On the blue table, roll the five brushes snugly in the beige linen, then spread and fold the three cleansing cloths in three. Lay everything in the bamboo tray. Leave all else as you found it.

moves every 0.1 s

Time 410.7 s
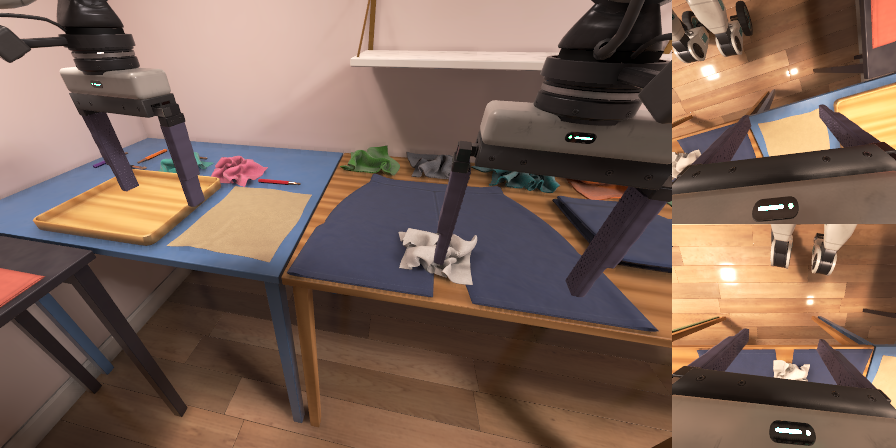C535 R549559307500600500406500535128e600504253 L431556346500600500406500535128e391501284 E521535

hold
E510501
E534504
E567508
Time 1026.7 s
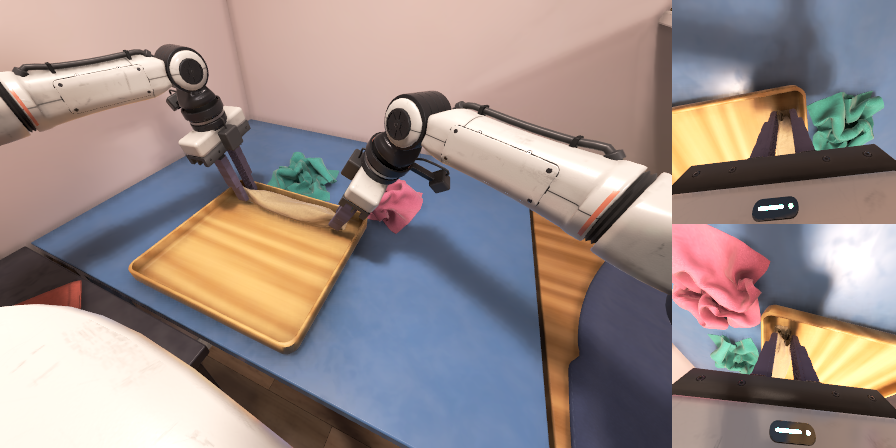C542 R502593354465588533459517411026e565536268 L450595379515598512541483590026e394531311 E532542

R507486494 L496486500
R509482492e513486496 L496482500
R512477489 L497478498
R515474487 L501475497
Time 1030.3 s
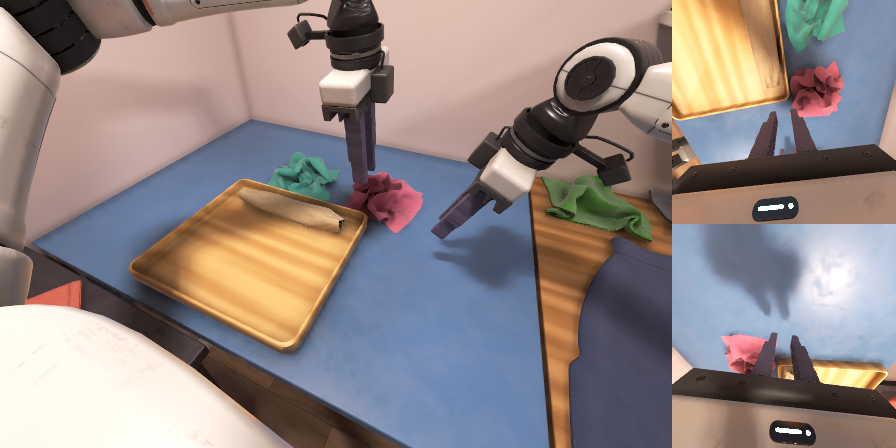C542 R545583339473593525441505419026e596526253 L513566352513599509542486590026e433507325 E532542

R482513533500508504500
R482513531500507504500
R484513529500506504500
R487513523501505503500
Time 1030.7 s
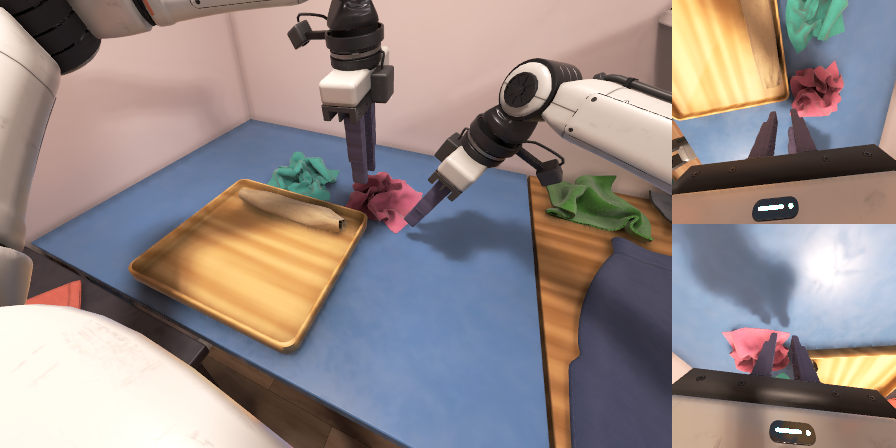C542 R538589352470592527433500426026e583532262 L513566352513599509542486590026e433507325 E532542

R488513518501504501500
R491513514501503501500
R492512511502503501500
R495509508
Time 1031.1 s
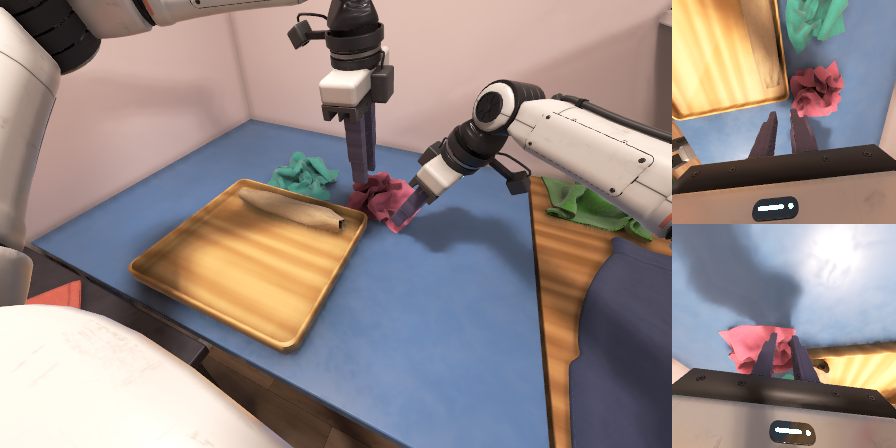C542 R533595357470591529430500429026e575536265 L513566352513599509542486590026e433507325 E532542

R496505505
R498503503
hold
hold
hold
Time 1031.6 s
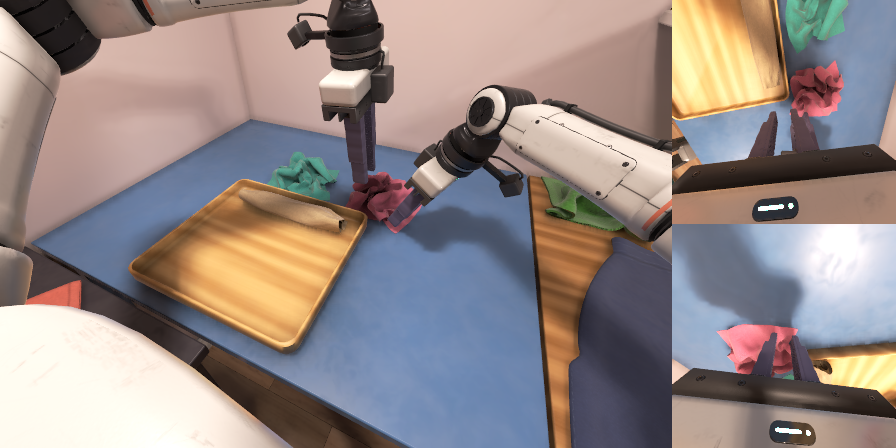C542 R533596359470591530430500429026e573537266 L513566352513599509542486590026e433507325 E532542

R500501500
R500502500
R500504500
R500505501
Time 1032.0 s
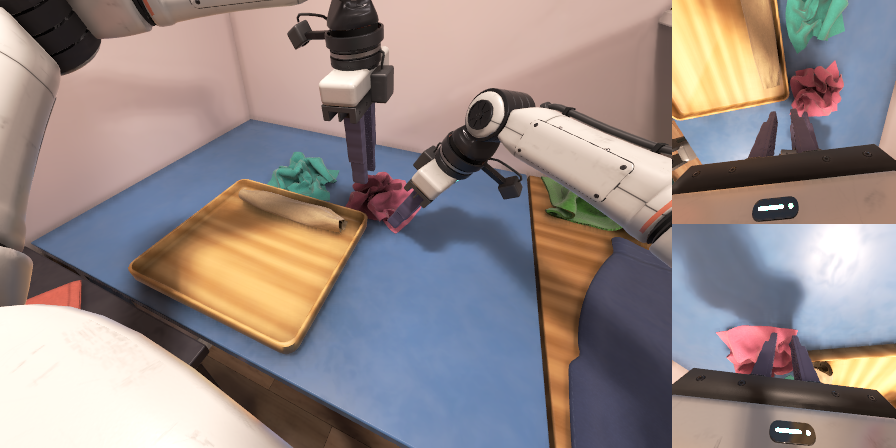C542 R533597359470591530430500429026e573537266 L513566352513599509542486590026e433507325 E532542

R499505501
R499505500
R500504500
R500503501
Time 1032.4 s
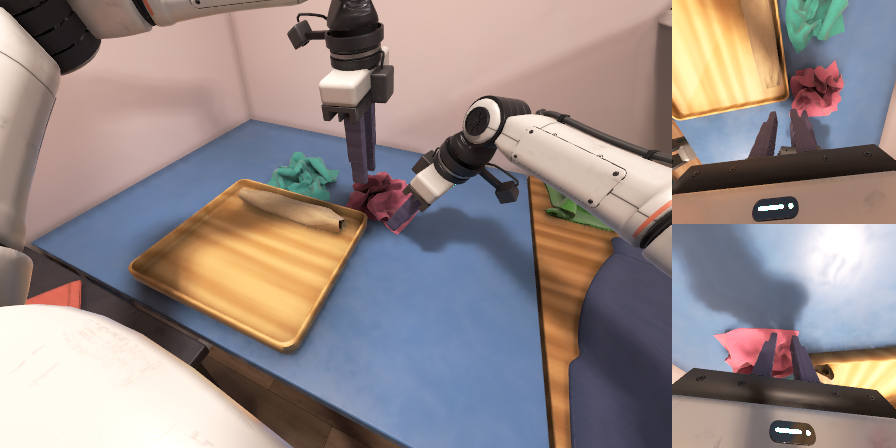C542 R533599359470591530430500429026e573538266 L513566352513599509542486590026e433507325 E532542

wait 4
R500501500500500500496
hold
hold
hold
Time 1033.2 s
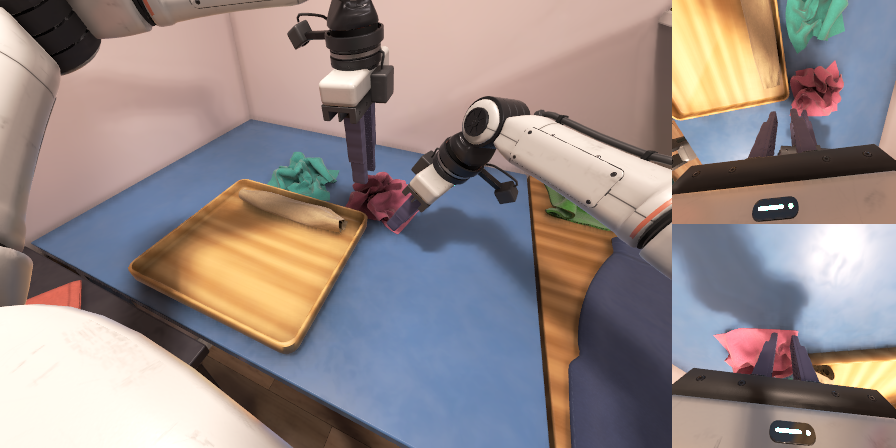C542 R533599359470591530430500429022e573539266 L513566352513599509542486590026e433507325 E532542

R500501500500500500496
hold
R500501500500500500496
hold
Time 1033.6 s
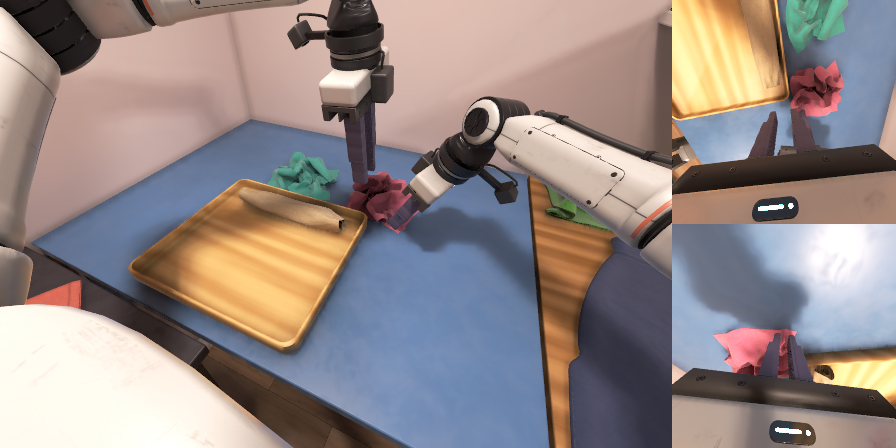C542 R532599359470591530430500429014e573539266 L513566352513599509542486590026e433507325 E532542

R500501500500500500496
hold
R500501500499500500497
hold
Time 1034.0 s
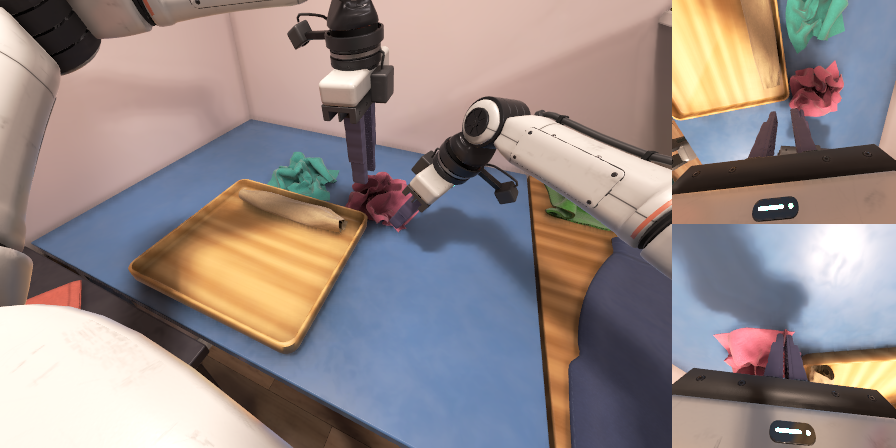C542 R533599359470591530430500429004e573539266 L513566352513599509542486590026e433507325 E532542

R500501500500500500497
hold
hold
hold
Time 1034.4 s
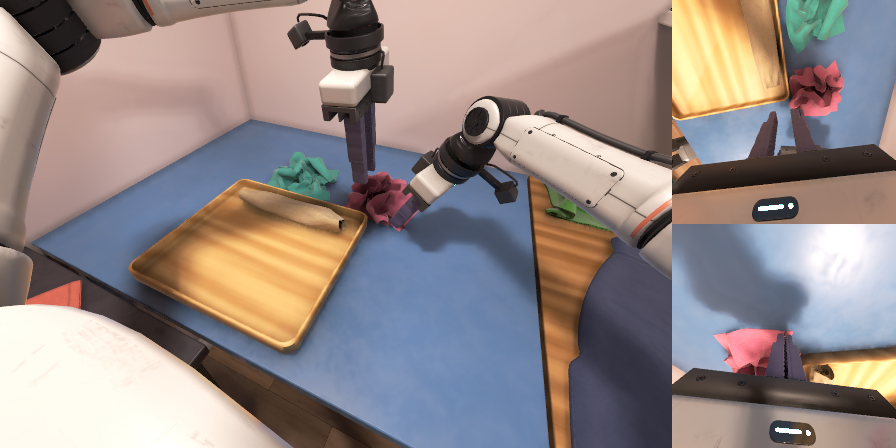C542 R532599359470591530430500429002e573539266 L513566352513599509542486590026e433507325 E532542

R501498499e501495500 L500501501
R503495498500499500504 L500501502
R505490497 L500502504
R507488495500498500500 L500503506499500500500
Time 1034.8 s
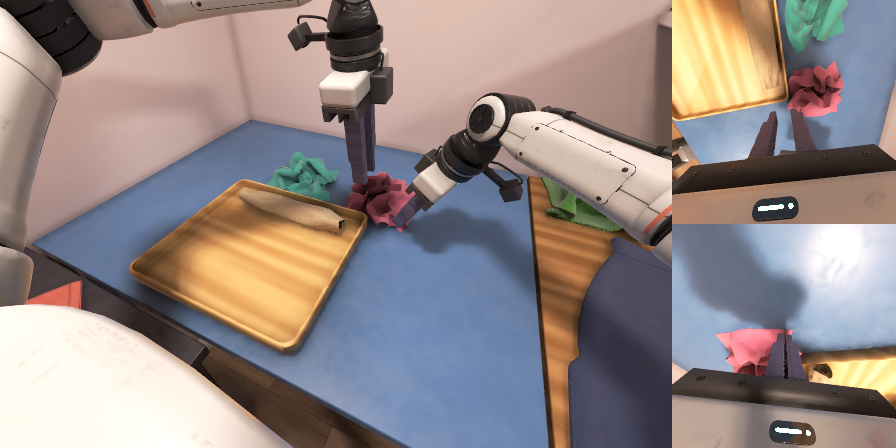C542 R534597358470591530430500428002e575537266 L513567353513599509542486590026e433508325 E532542

R510488492499496499500 L500505507499500501500
R513490489499495499500 L500506508499500501500
R517493486499494499500 L501508509499500501500
R520497484498493498500 L501509510499500502500
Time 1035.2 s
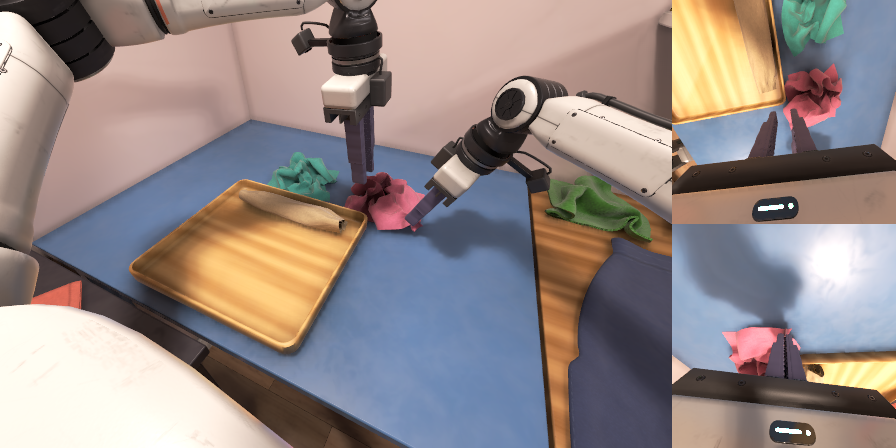C542 R540593353469591527436501423003e581535263 L513569357512599507542489590026e435509326 E532542

R522499482497493497500 L501511510499500502500
R523500482498492497500e517496491 L501511510498500501500
R523501482498492498500e517495490 L501511510499500501500
R523501481497492497500e515498490 L501511511499500502500
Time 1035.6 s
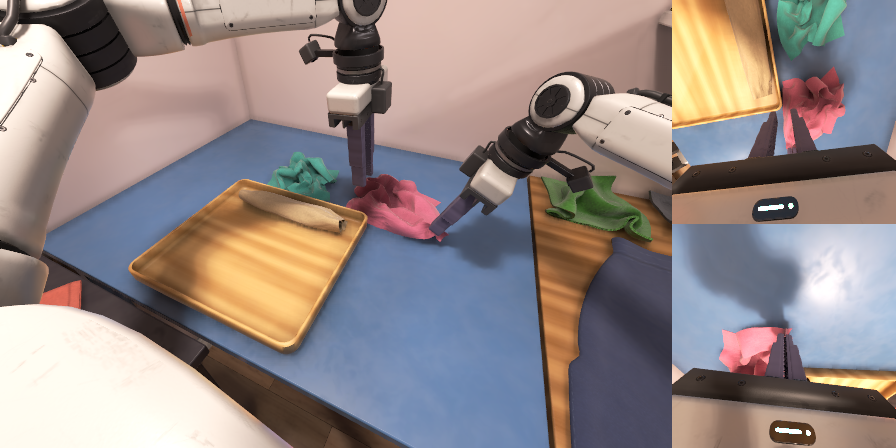C542 R550593345470593521445501417003e589533259 L514574361510599504542492590026e439512328 E532542

R522500482497493497500e513498491 L500510510499500502500
R520500485498494498500 L500510509
R515500488499495498500 L501507507500500501500
R510500492499496498500 L501504504
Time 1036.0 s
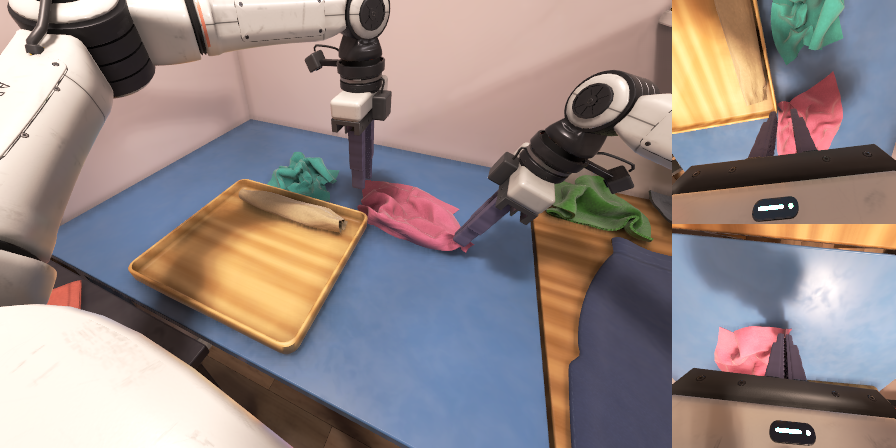C542 R558593339472595515453501412003e595533255 L514578365507600503543494590026e442514329 E532542

R506500496499498499500 L500502502
hold
hold
hold
R502501497500499500500 L502500498499500500500
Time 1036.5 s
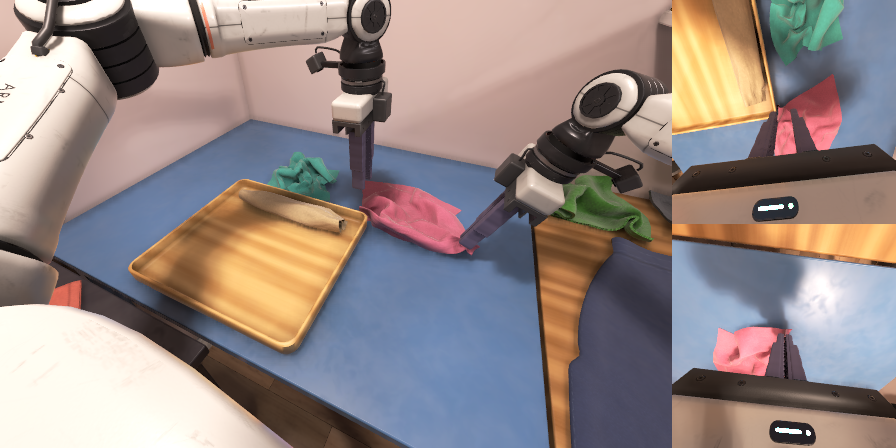C542 R560593338473595514455500411003e595533255 L514579366507600503542494590026e443514329 E532542

R505500494 L504501495
R509500491500499500500 L507502492
R512500487499498499500 L509502489
R513500484 L510502487499500501500
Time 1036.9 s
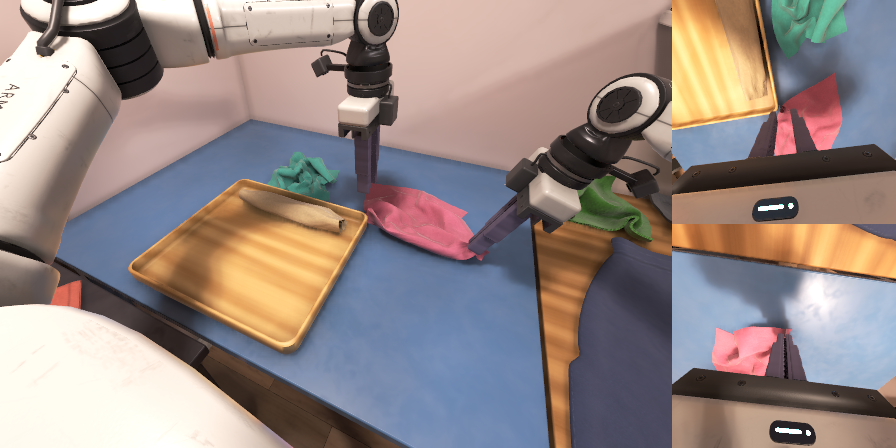C542 R563593334473595513457500410003e599533252 L517579362507600502543495590026e444514329 E532542

R512500483499499499500 L511503485e508496499
R510500482499499499500 L511503484499500501500e507495498
R508500480499499498500 L511503482498500500500
R507500479499499498500 L512503482
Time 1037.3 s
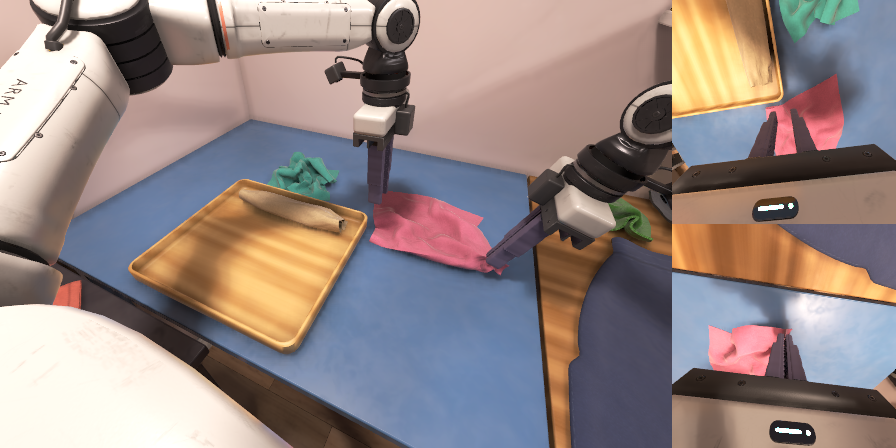C542 R568593326475596512458501409003e606532245 L521581355506600500542498591026e447513328 E532542

R505500480498500498500 L512503482499500501500
R505501481e510495487 L511503483499500501500
R505501482499500499500 L510503484
R503499486499499499500 L508502488499500500500
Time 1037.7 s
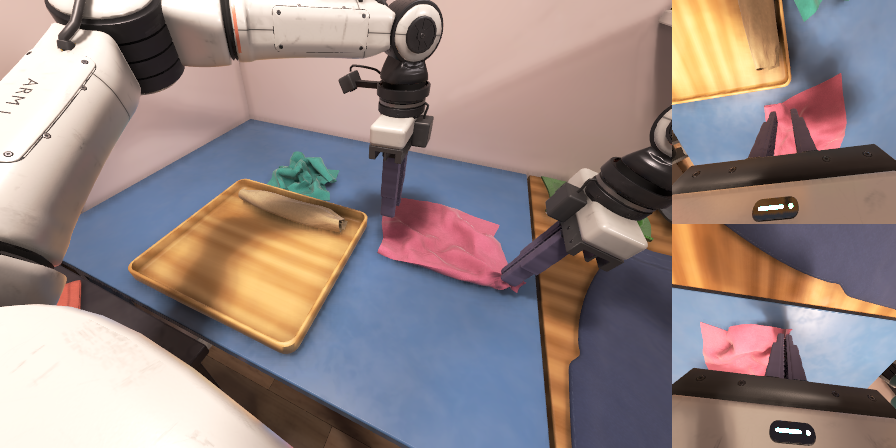C542 R570593317477597511458501409003e611530239 L526582348505600499542499591026e451512328 E532542

R502500491 L505501492
R501501496 L502501496
hold
hold
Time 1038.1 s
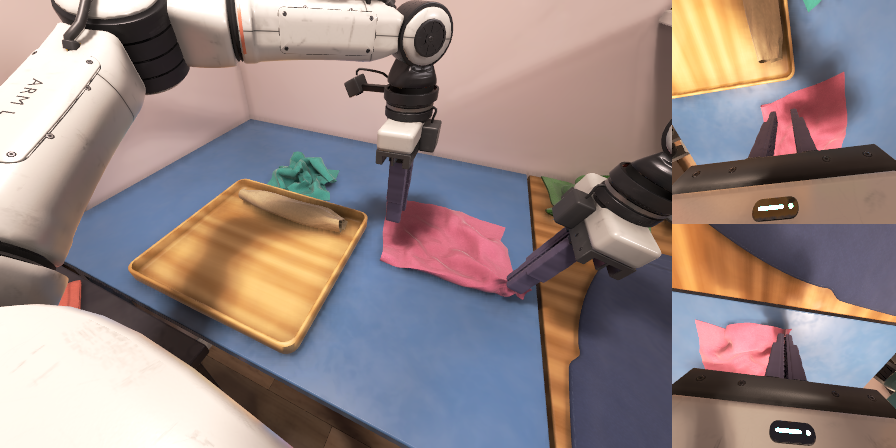C542 R571593315478597510458500409003e612530237 L528582345505600498542500591026e452512328 E532542

hold
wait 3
R499500499
R499501499500500500510
R500501499500500500506
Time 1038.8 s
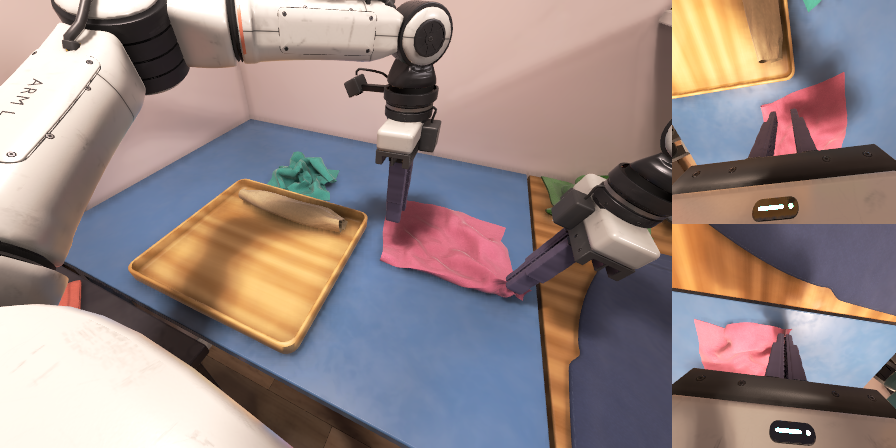C542 R571593314478597510458500409003e612530237 L528582345505600498542500591026e452512328 E532542

R500502498500500500509
R499503498
R498503498500500500513
R499503498
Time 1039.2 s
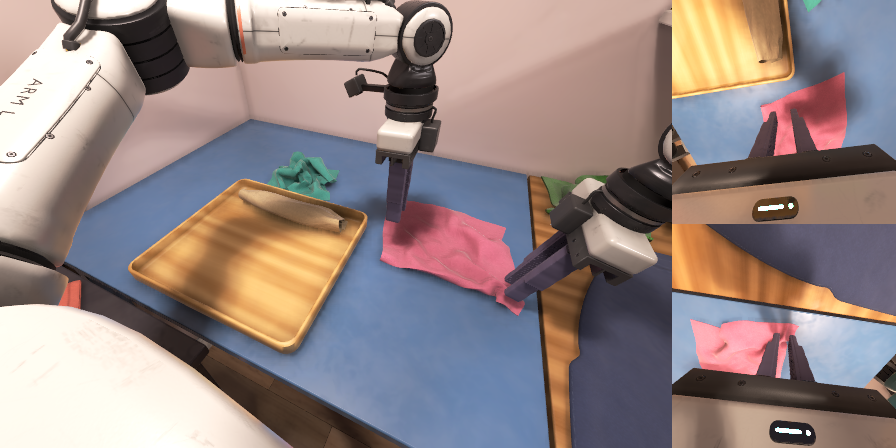C542 R570594313478597510458500409017e613531237 L528582345505600498542500591026e452512328 E532542

R499503498500500500505
R499502498500501500500 L500500501499499500500
R500499499500502500500 L501500502499497500500
R501494501500504500500 L501500503500494499500
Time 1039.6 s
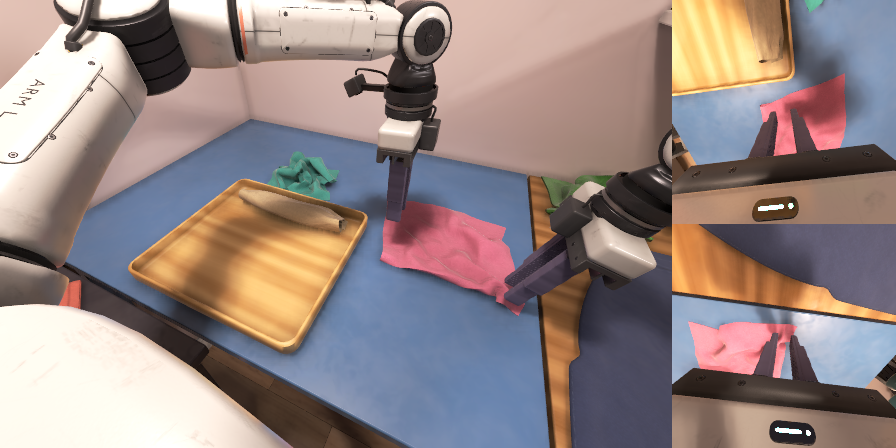C542 R570595313478597511456500410022e613531236 L528582346505600497539500592026e452513328 E532542

R501489504501506500500 L501500505500491499500
R502484506501508501500 L501500509500488499500e500497499
R504483508500510501503 L502501510500486498500e500497499
R505485511500512501500 L503501511500485497500e498499500
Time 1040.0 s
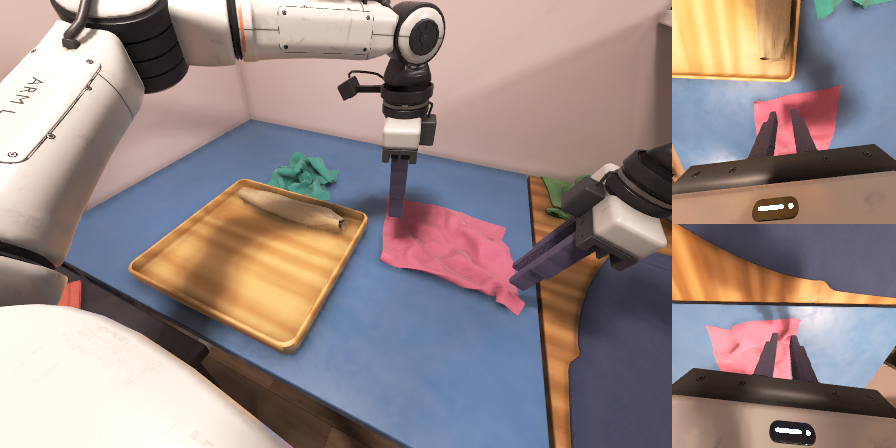C542 R571588316479597514444500417022e613528236 L529582350508600499521500598026e452512328 E532542

R504490514501514501500 L503502512500484497500
R504495515502516500500 L503502512501484497500
R504499516502516500500 L503503512501484497500
R503500517502516501500 L503503512501484497500
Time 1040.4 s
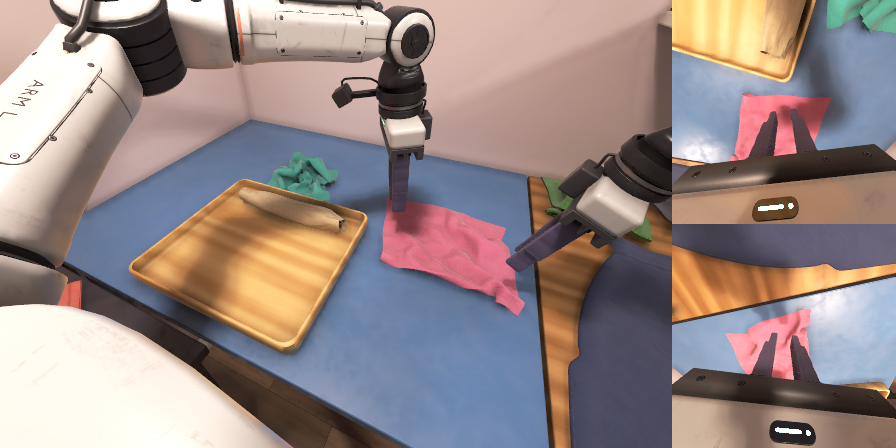C542 R573586323482596521426501433025e611527238 L530584355513599502496499600026e451513328 E532542

R504502518502517501500 L504503512502484498500
R505502517502517500500e494496507 L504503511502485498500
R505502517502517500500e493495508 L504503511501485497500
R504501518502517500500e493496507 L502503512501484497500
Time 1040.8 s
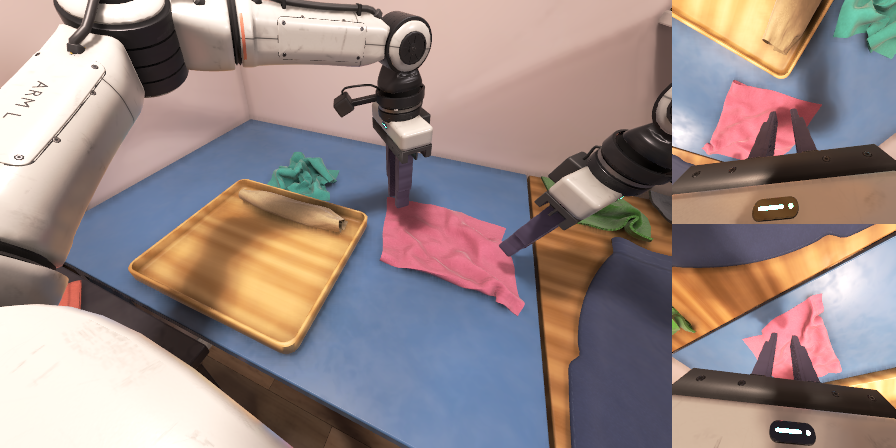C542 R575587331488595528411502455025e609526241 L532585360515599507472497596026e452513329 E532542

R504501517502516501500 L503503512502484497500
R504501517502516501500 L503502512502485497500
R505502516502517500500 L503503512501485497500e502496498
R504502517502517500500 L503504512501485497500e503497498
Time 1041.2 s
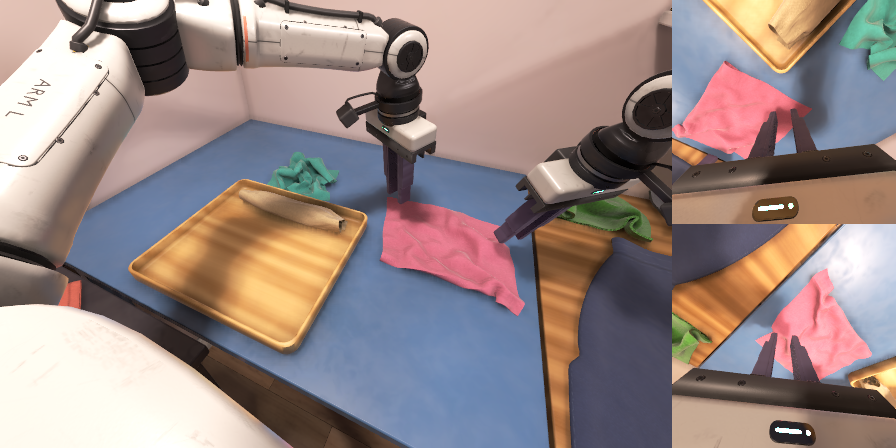C542 R577588338495595532402502479025e605525245 L533587366517598513450497586026e452513328 E532542

R504501517502517500500 L503502512502485497500
R505501516502516500500 L503502512502484497500
R505501516502516501500 L503502512501484497500
R505502516502517501500 L503503512501485497500
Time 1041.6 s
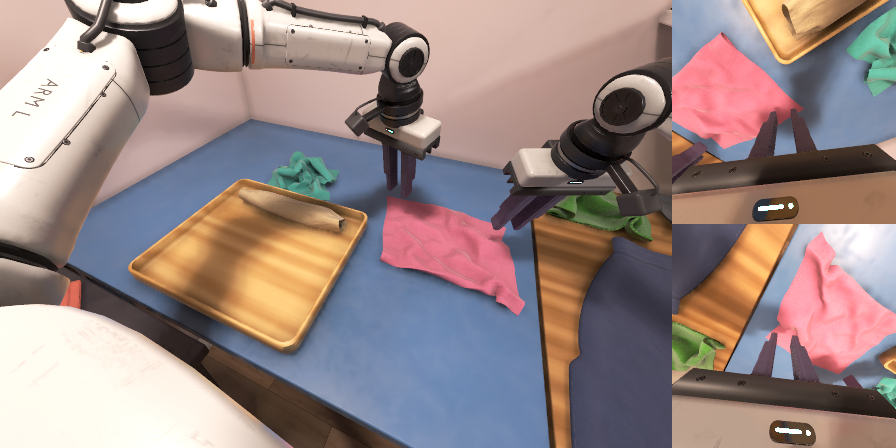C542 R579588345503594535400501505025e600525249 L534587371517597519430498572026e454512328 E532542

R505502516502517500500e485496512 L502504512502485498500
R504502516502516500500 L502504512502485498500
R504502516502516500500 L503504511501486497500
R505507514501515500500 L502508510501487498500
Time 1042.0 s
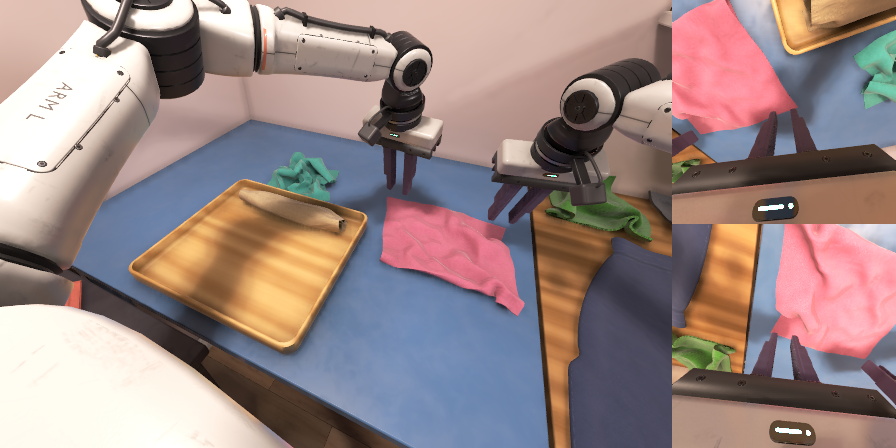C542 R581589352511593535404500530025e593525255 L535590376516595525416500554026e457513328 E532542

R506510513501513500500 L502511510501489499500
R506513511501512500500 L503512509501492499500
R505513510501510500500 L503513508501494499500
R503511508500507500500 L502512506500496500500e509503499
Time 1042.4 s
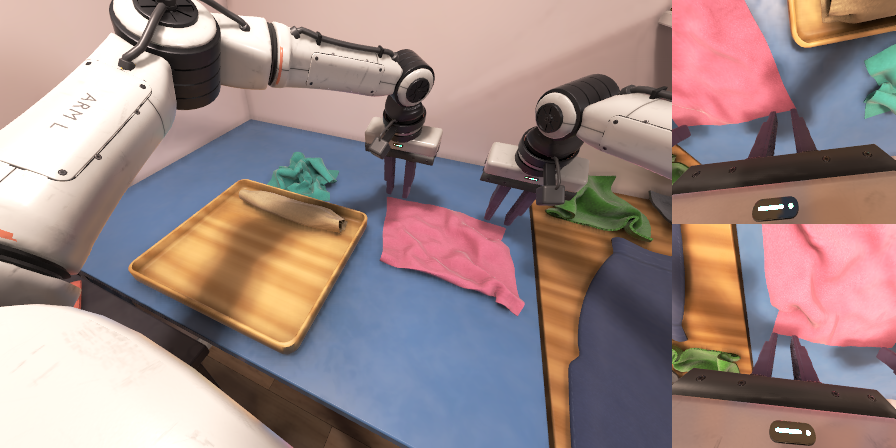C542 R583595357517593533411500545025e586529260 L536595380514595528410500544026e461516328 E532542

R502508505500505500500 L502508504500497500500e507502499
hold
R501501501
R501500500
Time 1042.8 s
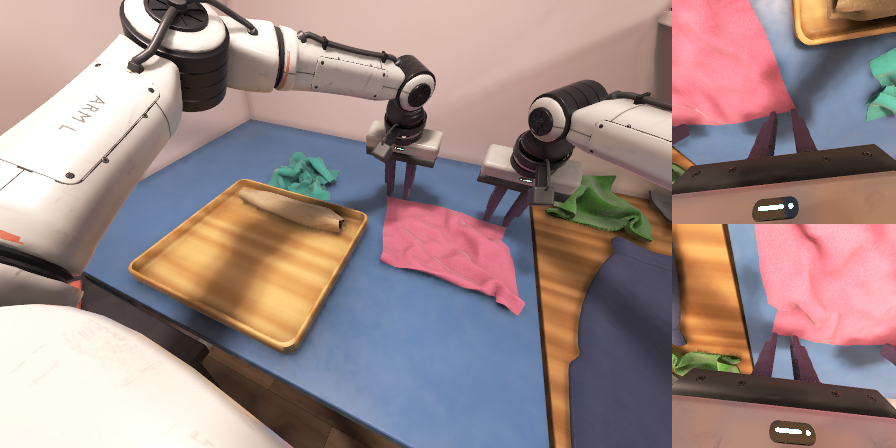C542 R584596358518593533412500548025e583531262 L537596381513595528409500542026e462517328 E532542

hold
R500500500
R500501500 L500501500
R500502500 L500502500
R500504500 L500504500
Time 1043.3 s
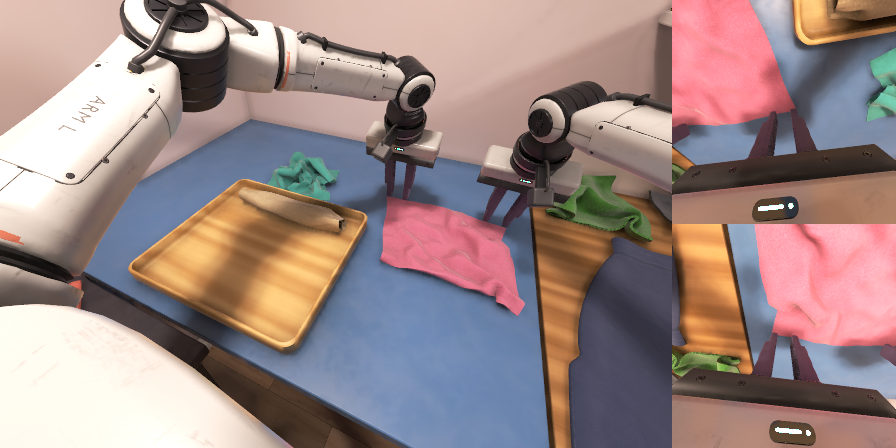C542 R584597358518593533412500548025e583531262 L537597381513595528409500542026e462517328 E532542

R500505500 L500505500
R499505500 L500506500
R499505500 L500505500
R500504501 L500504500
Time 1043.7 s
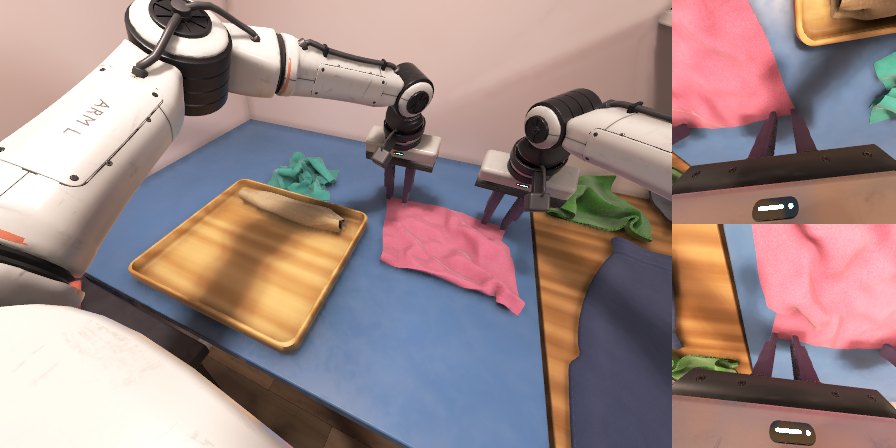C542 R584599358518593533412500548025e583532262 L537599381513595528409500542026e463518329 E532542

R500503501 L500503500
R500501500
hold
hold
R500501500500500500497 L500502500500500500497
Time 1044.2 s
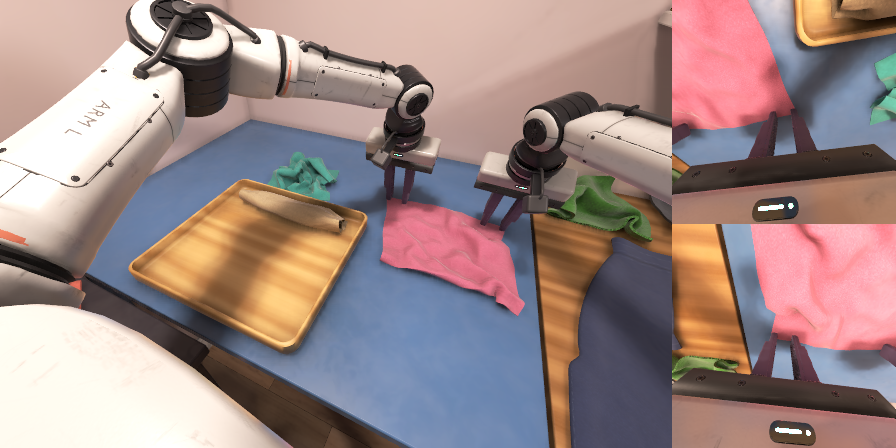C542 R584600358518593533412500548025e583532262 L537600381513595528409500542026e463518329 E532542

R500501500500500500509
hold
L500502500500500500496
hold
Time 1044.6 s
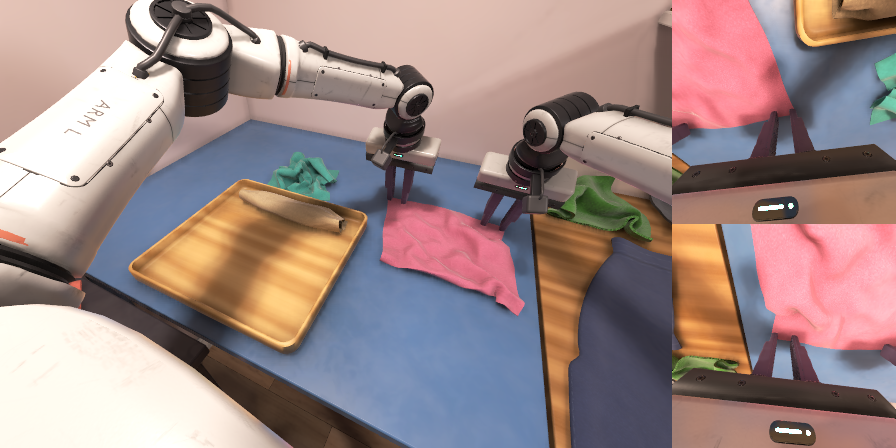C542 R584599358518593533412500548024e583532262 L537600381513595529409500542022e463518329 E532542

L500502500499500500503
R500501500500500500495 L500502500499500500497
hold
R499501501 L501502500
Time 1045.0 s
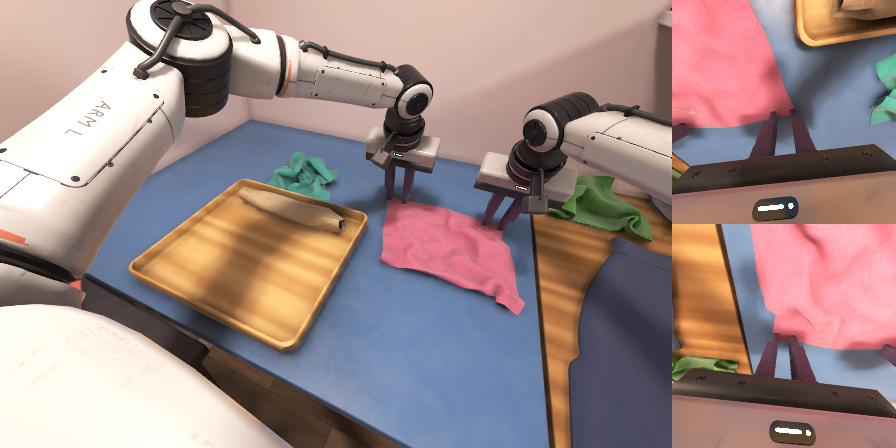C542 R584599358518593533412500548019e583532262 L537600381513595528409500542025e463518329 E532542

R499501501500500500497
R500501501500500500490
hold
R500501500499500500510
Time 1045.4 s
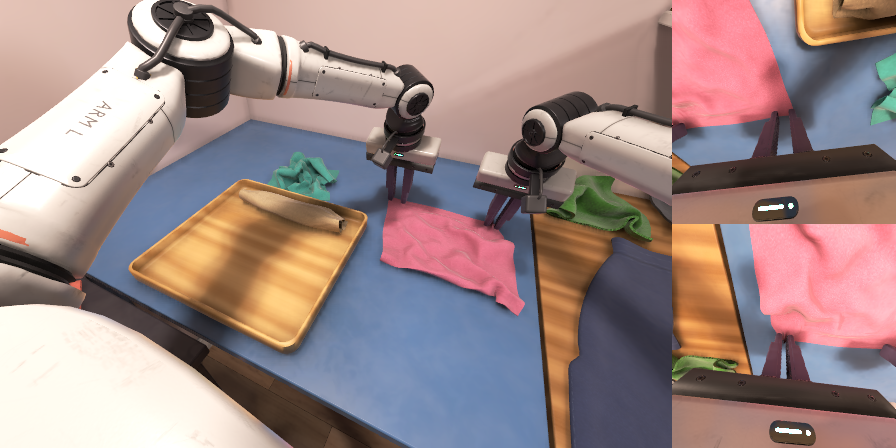C542 R583599358518593533412500548009e583532262 L537600381513595528409500542019e463518329 E532542

hold
hold
hold
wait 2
R500501500500500500495 L500502499500501500495
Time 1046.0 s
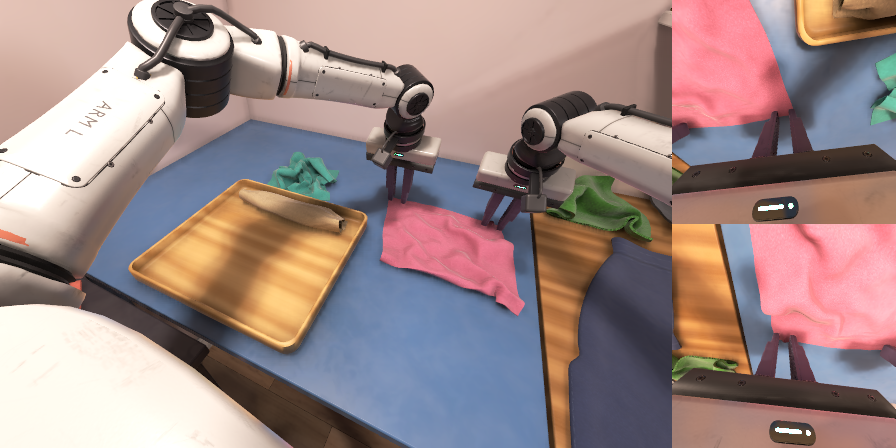C542 R583599358518593532412500548019e582532262 L537600381513595528409500542019e463518329 E532542

hold
R500501501 L501502499
R499501501500500500496
R498501501 L502502499500500500496
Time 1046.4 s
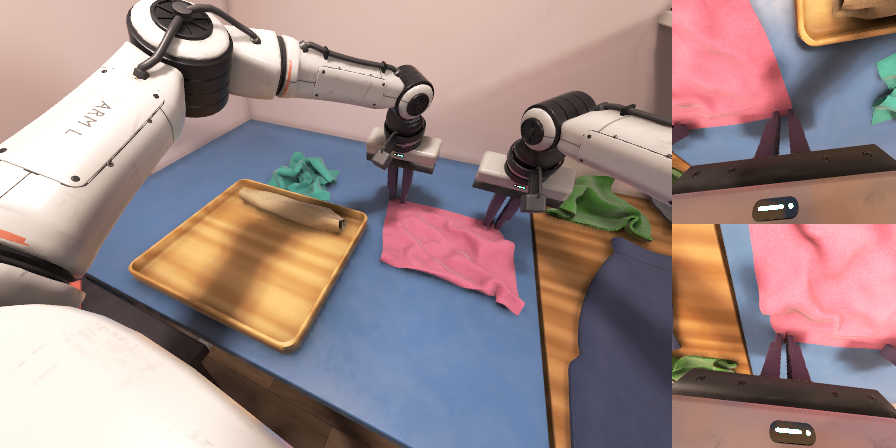C542 R583599358518593533412500548010e582532262 L537600380514595528410500543014e463518329 E532542

R498501501500500500497
L502502499500500500497
R499501501500500500497 L502502499
R498501501 L503502499500500501497
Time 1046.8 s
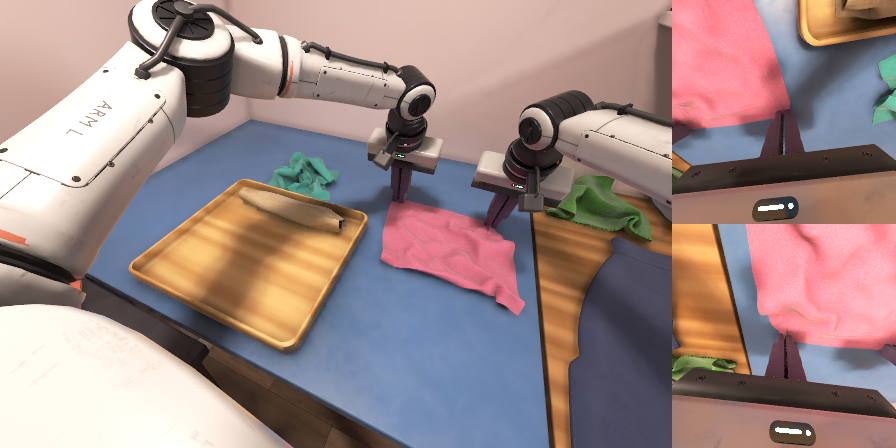C542 R582599359518593533412500548002e582532263 L538600380514595528409500542005e463518329 E532542

R498502501
R498502501 L502502499499500500500
hold
R499502501500500500505
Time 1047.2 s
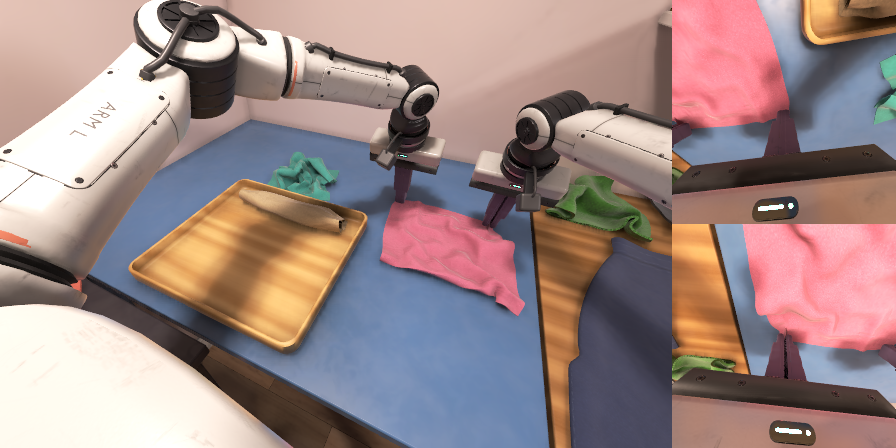C542 R582599359518593533412500548002e581532263 L539600380513595528409500542000e464518329 E532542

hold
hold
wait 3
L501501499
L501499499
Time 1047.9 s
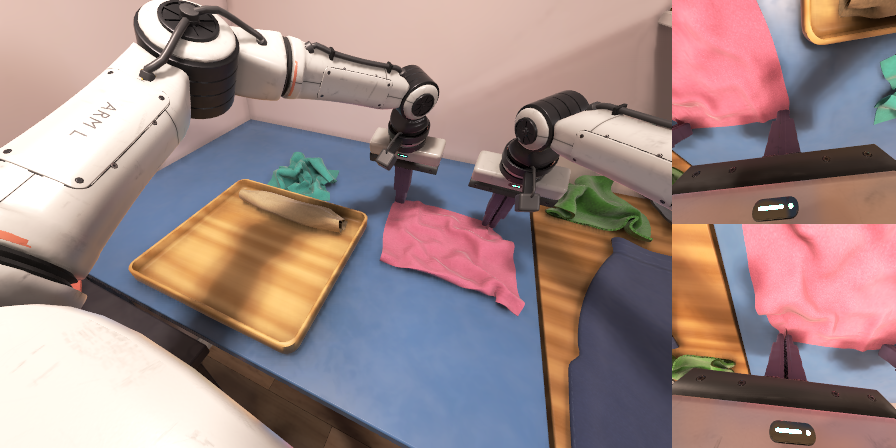C542 R582599359519593533412501548003e581533263 L539600380513595528409500542000e464518329 E532542

L500498500
L500496501500500500508
L501496500
L501496499500500500516
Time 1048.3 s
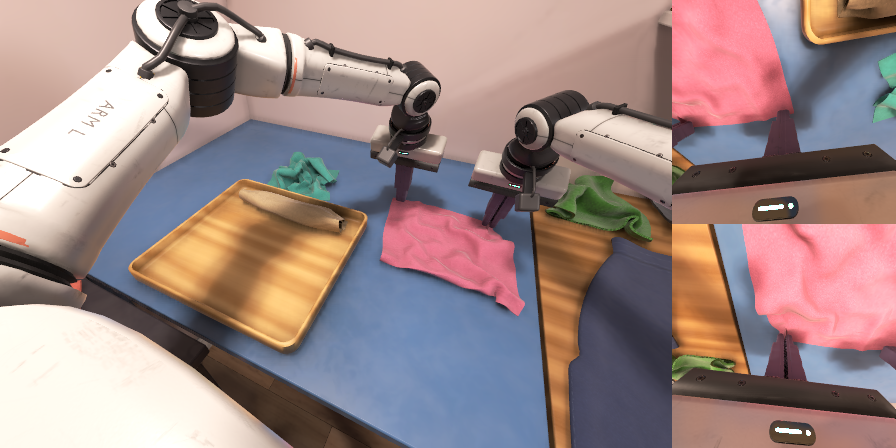C542 R582599359519593533412501548003e581532263 L539598380513595528409500542000e464518328 E532542

L501497499
L501498499500500500518
L502499499
L502499499
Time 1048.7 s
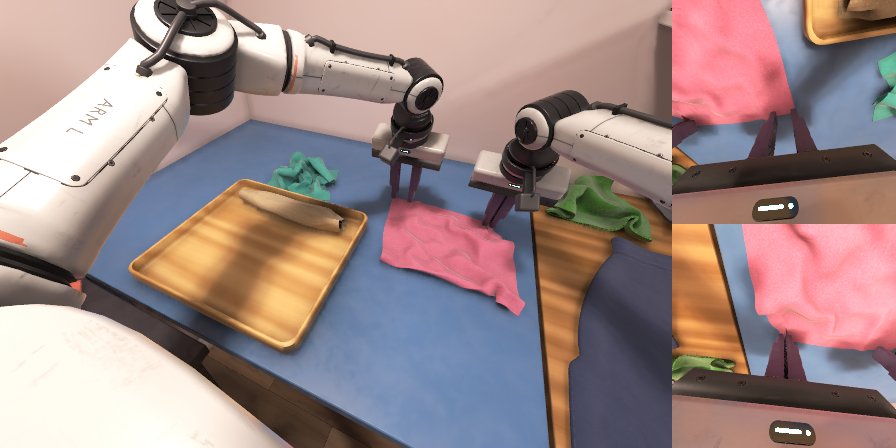C542 R582599359519593533412501548003e581532263 L539597379513595528409500542026e465517328 E532542

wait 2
L500500500
L500500500500500500503
L500500500
hold
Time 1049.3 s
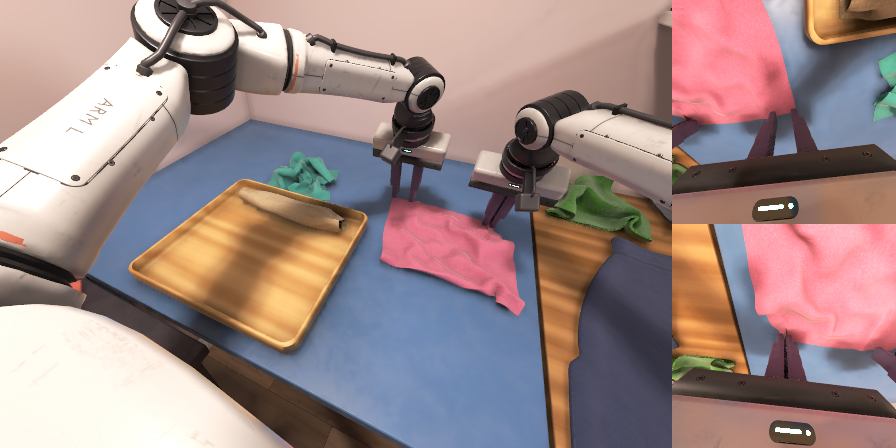C542 R582599359519593533412501548003e581532263 L540597379513595528409500542029e465517328 E532542

hold
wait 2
L500501500
L500503501
L501504502
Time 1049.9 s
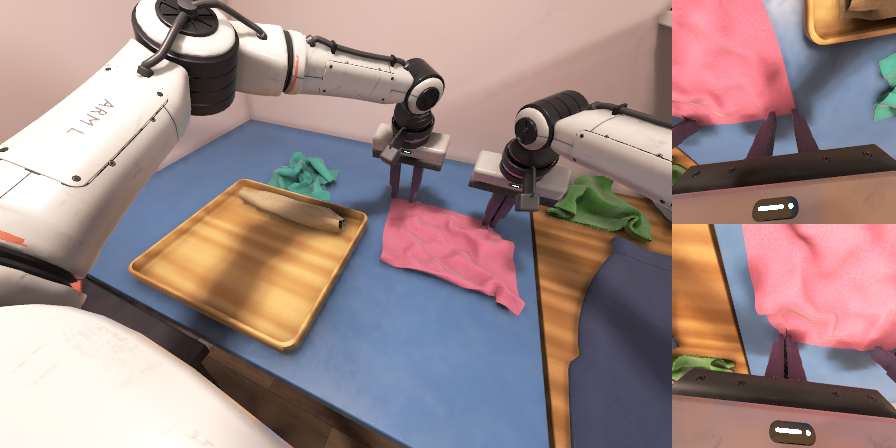C542 R582599359519593533412501548003e581532263 L540597379513595528409500542029e465517328 E532542

L502505502
L502505502501500501500
L501505502
L501504502
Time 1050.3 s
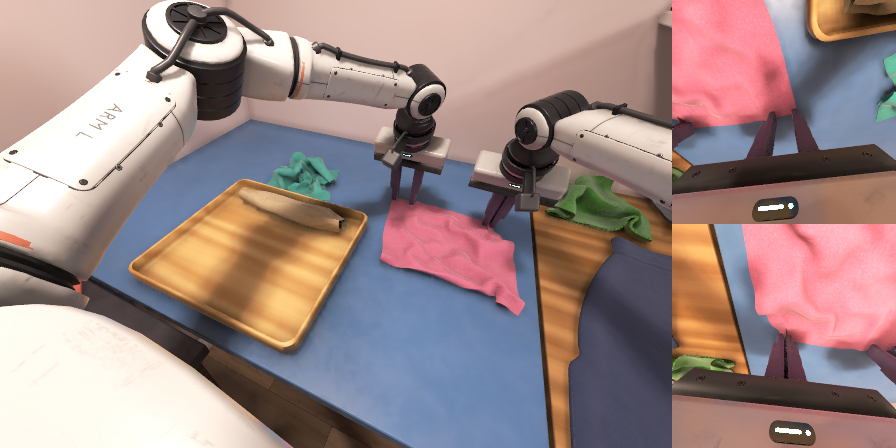C542 R582599359519593533412500548003e581532263 L540599380512595529409499542029e466519328 E532542

L500503502
L500502501
hold
hold
L500502500500500500495
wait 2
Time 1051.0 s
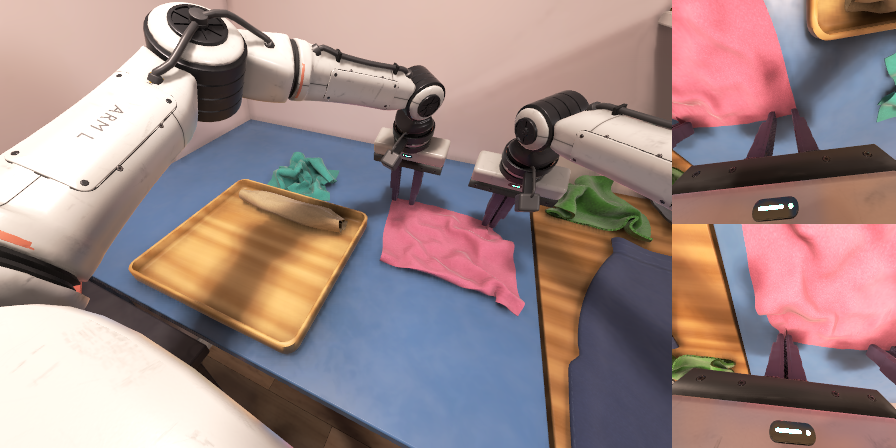C542 R582599359519593533412500548003e581533263 L540600380512595529409499542025e466519328 E532542

hold
L500502501500500501495
hold
L500502500500500500495
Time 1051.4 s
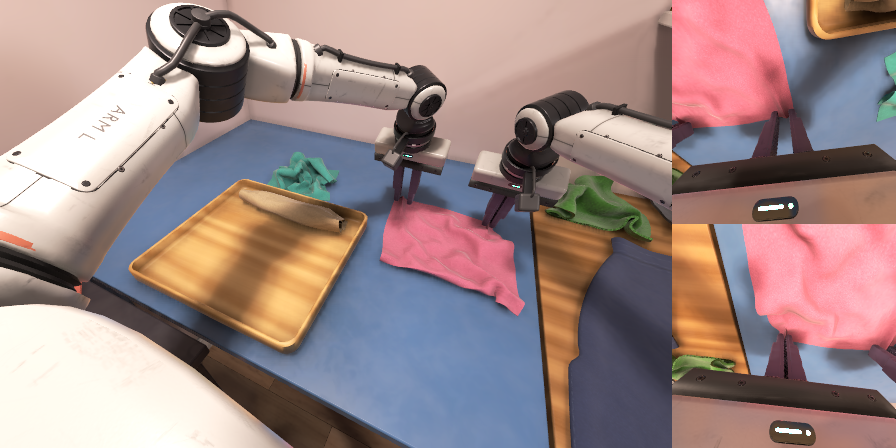C542 R582599359519593533412500548003e581533263 L541600380512595529409499542014e467519328 E532542

hold
L499502500500500500496
hold
L499502501500500501497
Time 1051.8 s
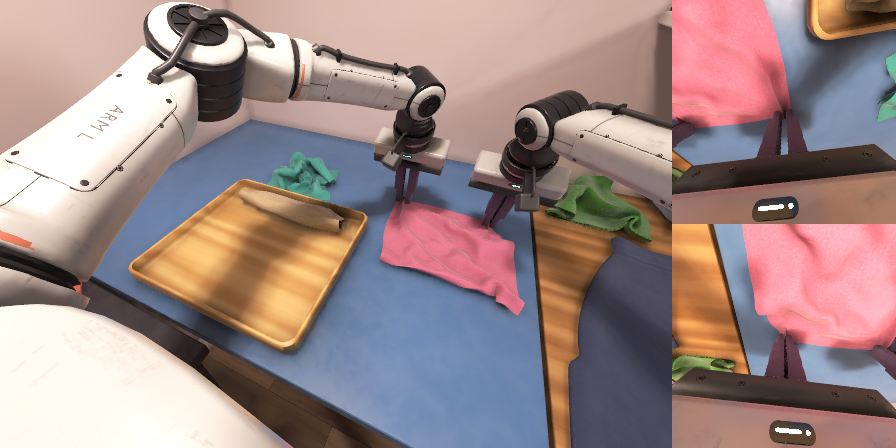C542 R582599359519593533412500548003e581533263 L540600380512595529409499542004e466519328 E532542

hold
L500502500499500500497
hold
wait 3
L499502501500500500505
